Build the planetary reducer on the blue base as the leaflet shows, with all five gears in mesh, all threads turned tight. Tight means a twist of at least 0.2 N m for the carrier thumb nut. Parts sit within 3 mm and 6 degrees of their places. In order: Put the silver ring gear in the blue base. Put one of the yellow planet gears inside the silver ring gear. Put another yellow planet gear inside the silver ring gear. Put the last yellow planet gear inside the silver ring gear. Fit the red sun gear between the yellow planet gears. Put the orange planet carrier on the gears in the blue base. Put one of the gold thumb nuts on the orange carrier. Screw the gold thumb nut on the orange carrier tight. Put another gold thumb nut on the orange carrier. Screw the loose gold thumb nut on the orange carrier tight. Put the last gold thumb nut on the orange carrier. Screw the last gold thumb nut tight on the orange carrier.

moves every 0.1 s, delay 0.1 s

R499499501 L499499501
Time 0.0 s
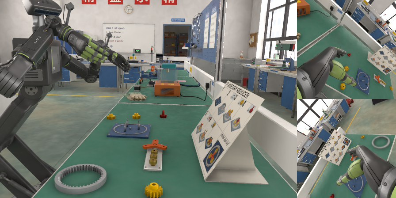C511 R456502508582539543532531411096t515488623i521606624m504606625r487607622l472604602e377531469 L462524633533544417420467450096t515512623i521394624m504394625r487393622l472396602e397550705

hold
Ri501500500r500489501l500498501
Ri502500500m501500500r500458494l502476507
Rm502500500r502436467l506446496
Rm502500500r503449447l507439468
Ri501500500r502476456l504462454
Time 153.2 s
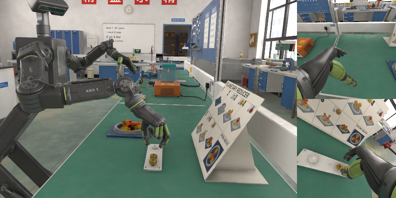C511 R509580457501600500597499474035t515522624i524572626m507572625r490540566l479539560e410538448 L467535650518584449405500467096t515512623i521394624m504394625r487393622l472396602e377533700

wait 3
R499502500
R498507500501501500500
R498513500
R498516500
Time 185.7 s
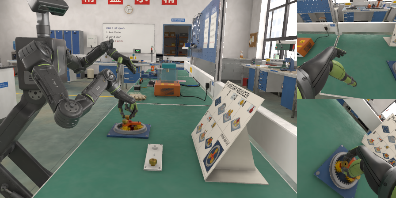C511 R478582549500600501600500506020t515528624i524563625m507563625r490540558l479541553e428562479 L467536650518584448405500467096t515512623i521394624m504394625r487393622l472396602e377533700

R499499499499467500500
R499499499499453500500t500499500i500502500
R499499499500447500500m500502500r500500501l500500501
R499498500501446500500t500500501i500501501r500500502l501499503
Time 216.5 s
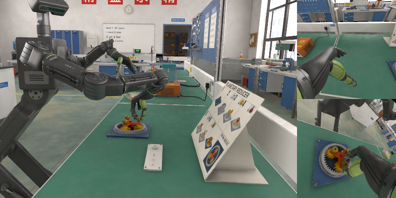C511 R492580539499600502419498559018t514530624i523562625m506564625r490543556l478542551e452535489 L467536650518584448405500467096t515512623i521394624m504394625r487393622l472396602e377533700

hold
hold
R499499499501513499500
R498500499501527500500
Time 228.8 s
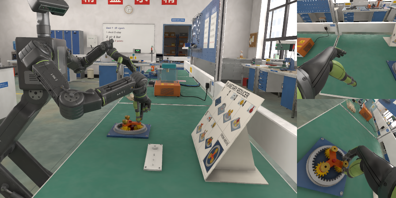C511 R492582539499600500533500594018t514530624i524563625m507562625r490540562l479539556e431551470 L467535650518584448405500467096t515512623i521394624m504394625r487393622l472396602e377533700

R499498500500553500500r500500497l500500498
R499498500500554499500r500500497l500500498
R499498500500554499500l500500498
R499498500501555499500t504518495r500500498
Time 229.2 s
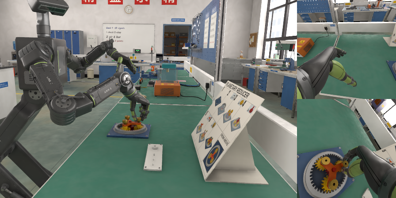C511 R492582539499600500586501551018t514530624i524563625m506562625r490540559l479539554e426555469 L467535650518584449405500467096t515512623i521394624m504394625r487393622l472396602e377533700

R500498500501548499500t502509498i499496499m500496498r500500499
R500498500500537499500t499500500i500501500m500501500r500500501l500500501
R500498500499516500500t500498500i500503500m500503500
R500498499499492500500t500496500i500505500m500504500
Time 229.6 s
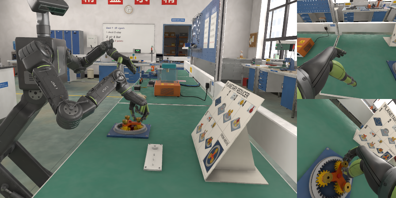C511 R492582539500600501600500491020t514528624i524564625m506563625r490540559l479540553e428563481 L467536650518584449405500467096t515512623i521394624m504394625r487393622l472396602e377533700

R500499499500471500500m500503500
R499499499500455500500i500502500
R498499499500448500500i500501500m500503500r500500502l500500502
R499498499501446499500t501500500r500501503
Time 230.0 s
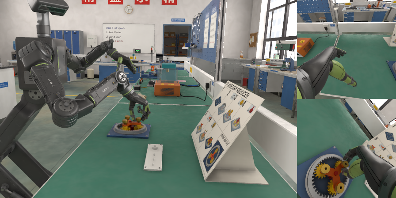C511 R492582539499600499592501539027t514525624i524568625m506566625r490540560l478540554e426559474 L467536650518584448405500467096t515512623i521394624m504394625r487393622l472396602e377533700

R500499500501446499500i500501500r500500504
R500498500501447499500m500501500r500500504l500500502e514487501
R499498500501448500500r500500502
R499499500501447500500r500500502
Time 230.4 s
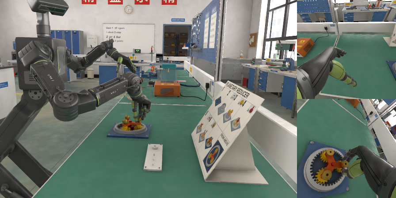C511 R492582539500600500536500593029t515525624i524569625m506569625r490540564l478539557e429551468 L467536650518584449405500467096t515512623i521394624m504394625r487393622l472396602e377533700

R499499500500446500500t500505500i499497500m500496500l501500503
R499499500500445499500
R499498500501451499500i500497500m500496500
R499499500500463500500t500499500i500497500m500496500
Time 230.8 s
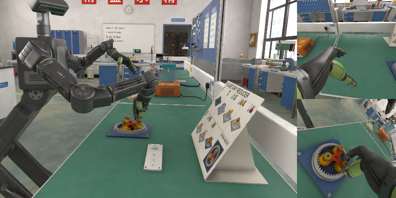C511 R492582539500600500458500591023t515528624i524566625m506565625r490540566l479539560e442546479 L468536650518584449405500467096t515512623i521394624m504394625r487393622l472396602e377533700

R499499500i500497500m500496500
R499499500500506499500i500497500m500495500
R499500499500528499500i500499500m500498500
R499500498500544500500t500509498i500499500m500498499r500500499l500500499
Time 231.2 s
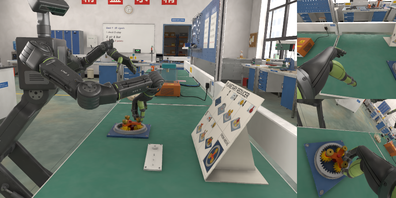C511 R492581540500600501447499585022t515526625i524563625m506561625r490540566l479539560e446544485 L468536650518584448405500467096t515512623i521394624m504394625r487393622l472396602e377533700

R499499498500552501500t501517496i499496499m500495497r500500497l500500497
R499499498500554500500t503521494i499493498m500491496
R499499499501554500500i498492497r500500497l501500497
R499498500501553500500t504519494i498490497m500489495r500500497l501500498
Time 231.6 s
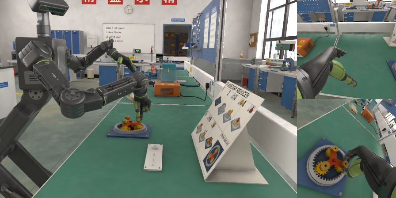C511 R492582539499600500530500595018t514530624i524563625m506562625r491540563l479539557e431550470 L467535650518584449405500467096t515512623i521394624m504394625r487393622l472396602e377533700

R499498500500552500500l501500498
R499498500500552499500r500500497l500500498
R499498500500553499500l500500498
R499498500500554499500r499500497l500500498
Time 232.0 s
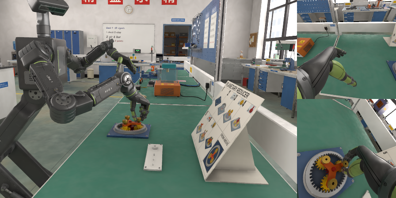C511 R492582539499600500583501555018t515530624i523563625m507562625r491540560l479540555e426553468 L467536650518584449405500467096t515512623i521394624m504394625r487393622l472396602e377533700

R500498500500550499500t502511497i499494498m499493497r500500499l500500499
R500498500500540499500t500502500i500499500m500499500r500500501l500500501
R500498500500528500500t500499500i500502500m500502500
R500498499500514500500t500497500i500504500m501504500
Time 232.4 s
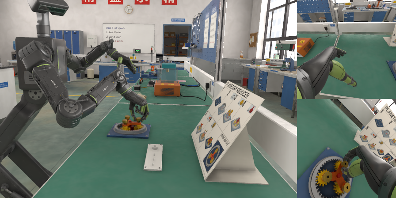C511 R492582539500600501600500493020t514528624i524564625m506562625r491540559l479540554e428561479 L467536650518584449405500467096t515512623i521394624m504394625r487393622l472396602e377533700

Rt501497500i500505500m500504500
Ri500503500
Rm500502500
Ri500501500m500503500r500500502l500500502
hold
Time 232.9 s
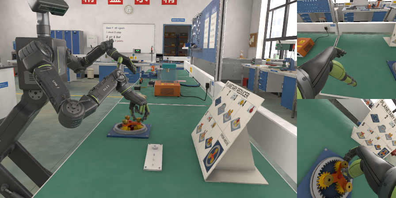C511 R492582539500600500599500486027t515525624i524568625m506567625r491540560l479540554e429562482 L467536650518584448405500467096t515512623i521394624m504394625r487393622l472396602e377533700

hold
Rr500500502l500500502
hold
Rr500500502l500500502
Rr500500502
R499499499500499500500l500500501
R499499499500490500500r499500502
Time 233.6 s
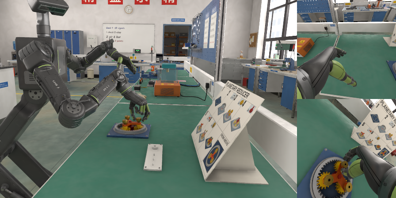C511 R492582539500600500599500486030t515525624i524569625m507569625r491540565l478540558e429562482 L467536650518584448405500467096t515512623i521394624m504394625r487393622l472396602e377533700

R499499499500478500500l501499501
R499499499500464500500
R499500499500451500500
R499499499501447500500
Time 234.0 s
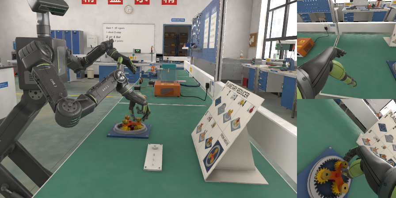C511 R492582539499600500599501517030t515525624i524569625m507569625r490540566l479539560e427559475 L467536650518584448405500467096t515512623i521394624m504394625r487393622l472396602e377533700

R499498499501448499500
R499498499501450499500
R500499499501450500500
R500499500501450500500
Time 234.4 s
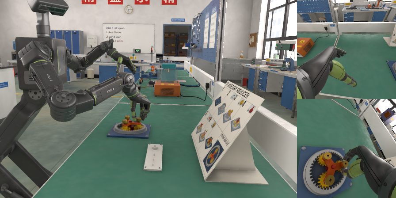C511 R492582539500600499558501582030t515525624i524569625m507569625r490540566l479539560e428550467 L467536650518584449405500467096t515512623i521394624m504394625r487393622l472396602e377533700

R499499500500447499500
R498499500500444499500t500505500i500496500m500495500
R499499501500442500500
R499499501500445500500t500505500i500496500m500495500
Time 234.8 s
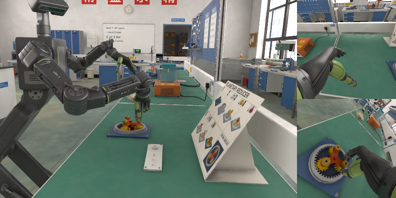C511 R492582539500600500483500599028t515525624i524568625m507568625r490540566l479539560e439546475 L467536650518584449405500467096t515512623i521394624m504394625r487393622l472396602e377533700

R499498500500456500500t500502500i500495500m500495500
R498499499500474500500t500500499m500495500e516485516
R498499499500499499500t500502500i500499500m500499500
R499499498499523499500t500512497i499498499m500498498r500501499l500501499
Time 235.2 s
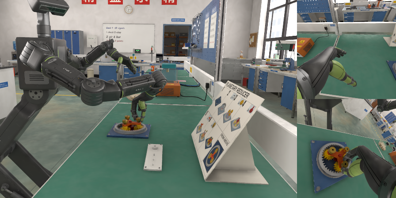C511 R492581540499600501428499569021t515527625i524563626m506562626r490540566l479539560e449540486 L468536650518584448405500467096t515512623i521394624m504394625r487393622l472396602e377533700

R499500498500542500500t501519495i499494498m499494497r500500497l500500497
R499500498500553500500t503523493i499491497m499491496l501500497
R499499499500558500500t504521493r500500497l501500497
R499499499501558500500i498490497m500490496r500500497l501501497
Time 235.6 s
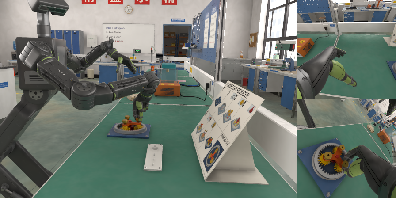C511 R492582539500600499484501599018t513530624i524563625m506563625r490540563l479539557e437544472 L467535650518584449405500467096t515512623i521394624m504394625r487393622l472396602e377533700

R499499500501555500500e470514480
R499498501501553500500t504519494r500500497l500500498e473531500
R499498500501553500500r500501497l500500498e478535511
R500499499500555500500
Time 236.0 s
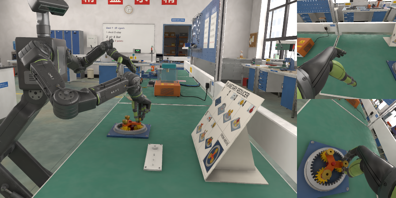C511 R492582539499600500552501585018t514530624i524564625m506563625r490540561l479540554e428551468 L467535650518584449405500467096t515512623i521394624m504394625r487393622l472396602e377533700

R500499500500557499500
R500499499500557499500t503516495i499492497m500492497r500501499l500501499
R500498499500547499500t501506498i500497499m500497499r500500499l500500499
R501498499500534500500t499499500i500501500m500501500r500500501l500500501
